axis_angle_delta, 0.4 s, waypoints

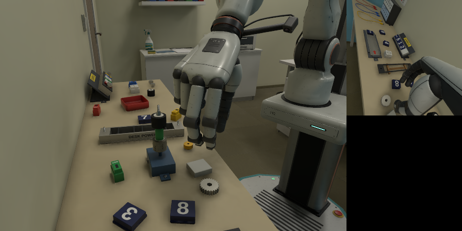R 659 69 147, 3 0 -100, 95 32 3, 53, tips 22 29 176, 34 103 178, 9 103 178, -14 57 93, -30 56 83. Camera 982 350 366, -57 -72 -40, -78 62 -1

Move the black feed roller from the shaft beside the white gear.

position: 1.6 -7.4 5.6; rotation: -0.25 0.97 -0.06 1.0; gripper: 5.3; thumb: 0.0 0.1 0.0; index: 0.0 0.0 0.0; middle: 0.0 0.0 0.0; ring: 0.0 0.0 0.0; little: 0.0 0.0 0.1
